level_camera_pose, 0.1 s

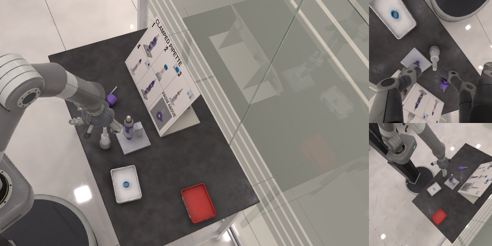R -153 1393 708, 12 99 10, -93 7 36, 44, tips 0 -35 176, 30 123 159, 0 32 178, -30 122 160. Camera 1555, 10 88 47, 99 -11 0
R462848427512599510407507536044t500500500i500500500m500500500r500500500

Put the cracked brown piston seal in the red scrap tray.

R468840427524595522417508555042t500501500i500502499r500503497
